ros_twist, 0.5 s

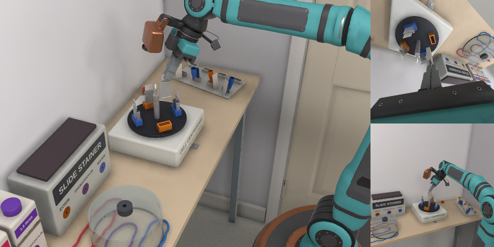R 584 -96 256, 41 23 -88, -50 87 -1, 0. Camera 343 1014 943, 14 -79 -60, -99 -17 0

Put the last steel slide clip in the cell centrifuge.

twist: {linear: {x: 0.002, y: 0.023, z: -0.113}, angular: {x: 0.00, y: 0.01, z: 0.04}}
gripper: {position: 0.000}
